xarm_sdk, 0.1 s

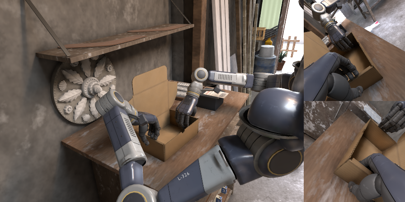R 472 -87 22, 0 0 -100, -5 100 0, 5, tips 16 41 122, 21 61 125, 4 61 124, -12 61 120, -28 60 109. L 470 163 91, -1 -12 -99, 2 99 -12, 24, tips 15 -27 125, 21 -67 125, 4 -65 124, -13 -68 122, -28 -70 109. Base. Camera -7 631 559, 63 -65 -42, -73 -68 -6
right.set_servo_cartesian([472.5, -87.5, 21.9, 179.8, -0.1, -177.0])
right.set_gripper_position(46)
right.move_thumb(15.6, 40.5, 121.5)
right.move_index(20.9, 60.6, 124.6)
right.move_middle(3.6, 60.8, 123.9)
right.move_ring(-12.2, 61.1, 120.3)
right.move_little(-27.9, 60.5, 109.2)
left.set_servo_cartesian([469.8, 162.8, 91.4, -173.3, -0.7, 178.8])
left.set_gripper_position(210)
left.move_thumb(15.2, -27.3, 124.6)
left.move_index(20.9, -66.6, 125.2)
left.move_middle(4.1, -65.3, 123.7)
left.move_ring(-12.7, -67.9, 121.9)
left.move_little(-28.0, -70.0, 109.2)
base.move(0.0, 0.0, 0.0)

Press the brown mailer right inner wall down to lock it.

right.set_servo_cartesian([474.9, -84.1, 21.4, 179.8, -0.1, -176.9])
right.set_gripper_position(79)
right.move_thumb(15.6, 38.5, 121.5)
right.move_index(21.0, 63.6, 124.6)
right.move_middle(3.6, 63.8, 123.9)
right.move_ring(-12.2, 64.1, 120.3)
right.move_little(-27.9, 64.5, 109.2)
left.set_servo_cartesian([470.3, 164.5, 74.4, -175.0, -2.0, 178.9])
left.set_gripper_position(275)
left.move_thumb(15.4, -27.7, 124.4)
left.move_index(20.9, -66.4, 126.0)
left.move_middle(3.1, -79.9, 130.7)
left.move_little(-27.9, -70.2, 109.2)
